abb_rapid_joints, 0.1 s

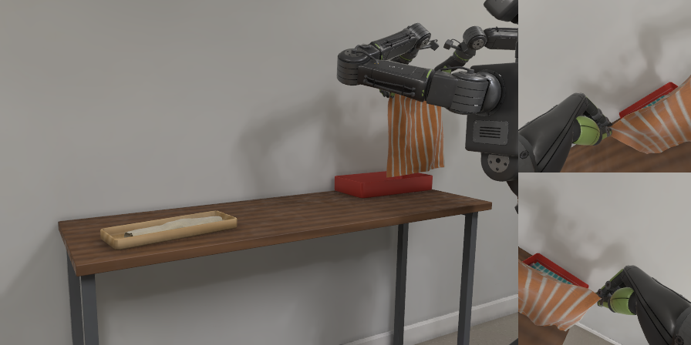R joints 138 45 -108 116 86 -76 73, 465 -158 389, 11 1 -99, 99 -3 11, 0, tips 14 44 125, 27 49 125, 4 49 125, -13 47 122, -27 49 109. L joints 105 34 -70 116 69 -102 77, 460 88 384, 13 -2 -99, -99 -3 -13, 0, tips 14 -41 125, 20 -50 125, 4 -48 126, -13 -47 122, -28 -49 109. Torso joints 404. Base. Camera -851 1285 376, 88 -45 -16, -46 -89 0
T_ROB_R: MoveAbsJ [137.6,45.4,-108.2,116.4,85.6,-75.6,72.6], vmax, fine, tool0;
T_ROB_R: g_MoveTo 0.0;
T_ROB_R: Set_thumb [14.3,44.0,125.2];
T_ROB_R: Set_index [27.3,49.0,125.3];
T_ROB_R: Set_middle [4.0,49.1,125.5];
T_ROB_R: Set_ring [-12.6,46.8,121.7];
T_ROB_R: Set_little [-27.2,48.9,109.1];
T_ROB_L: MoveAbsJ [105.1,33.5,-70.0,115.6,69.1,-102.4,77.4], vmax, fine, tool0;
T_ROB_L: g_MoveTo 0.0;
T_ROB_L: Set_thumb [13.6,-40.8,124.9];
T_ROB_L: Set_index [20.0,-49.9,125.4];
T_ROB_L: Set_middle [4.3,-48.4,125.7];
T_ROB_L: Set_ring [-12.7,-47.2,122.0];
T_ROB_L: Set_little [-27.9,-48.9,109.1];
Set_torso [404.5];
Set_base [0.0,0.0,0.0];

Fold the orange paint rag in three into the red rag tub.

T_ROB_R: MoveAbsJ [137.4,46.0,-108.1,116.6,85.7,-75.1,71.4], vmax, fine, tool0;
T_ROB_R: Set_thumb [17.6,70.4,114.1];
T_ROB_R: Set_index [19.1,34.9,119.2];
T_ROB_R: Set_middle [4.7,42.2,122.2];
T_ROB_R: Set_ring [-12.6,46.7,121.7];
T_ROB_R: Set_little [-27.3,48.9,109.1];
T_ROB_L: MoveAbsJ [107.3,33.0,-71.7,114.3,70.7,-102.1,76.4], vmax, fine, tool0;
T_ROB_L: Set_thumb [18.0,-66.7,113.8];
T_ROB_L: Set_index [19.4,-35.6,119.7];
T_ROB_L: Set_middle [4.8,-41.3,122.1];
T_ROB_L: Set_little [-27.9,-49.6,109.0];
Set_base [-0.1,0.0,0.0];
